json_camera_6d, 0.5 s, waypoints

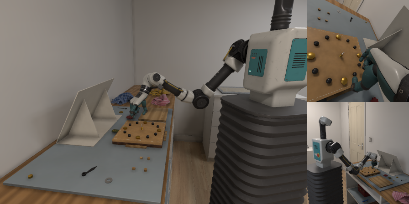R -81 82 948, 0 96 27, -71 19 -67, 34, tips 15 13 110, 15 82 113, 6 44 74, -10 41 66, -21 39 59. Base. Camera 434, 0 -96 -28
{"arm": {"position": [-0.081, 0.082, 0.948], "rotation": [0.700, 0.193, -0.687, -0.714, 0.194, -0.673], "gripper": 0.034, "thumb": [0.015, 0.013, 0.110], "index": [0.015, 0.082, 0.113], "middle": [0.006, 0.044, 0.074], "ring": [-0.010, 0.041, 0.066], "little": [-0.021, 0.039, 0.059]}, "base": [0.000, 0.000, 0.000]}

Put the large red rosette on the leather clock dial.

{"arm": {"position": [-0.148, 0.046, 1.102], "rotation": [0.140, 0.278, -0.950, -0.990, 0.039, -0.134], "gripper": 0.040, "thumb": [0.015, 0.010, 0.116], "index": [0.015, 0.084, 0.117], "middle": [0.006, 0.044, 0.074], "ring": [-0.010, 0.041, 0.066], "little": [-0.021, 0.039, 0.060]}, "base": [0.000, 0.000, 0.000]}
